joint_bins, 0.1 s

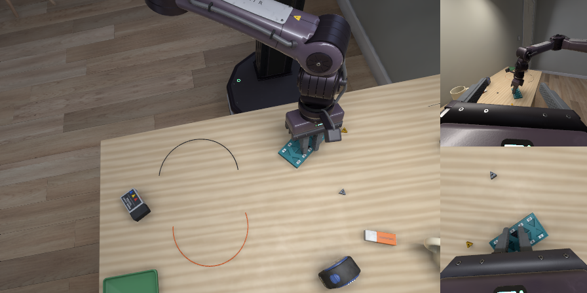R joints 96 30 -103 89 -71 -6 -36, 570 -116 22, 25 2 -97, 10 -100 0, 18. L joints -13 54 38 131 -53 33 -115, 425 191 289, 42 -90 -7, -90 -42 -11, 110. Torso joints 621. Camera 813 -314 663, -41 -2 -91, 16 98 -10

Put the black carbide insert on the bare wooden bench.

128 128 128 127 128 128 128 35 128 128 128 128 128 128 128 255 128
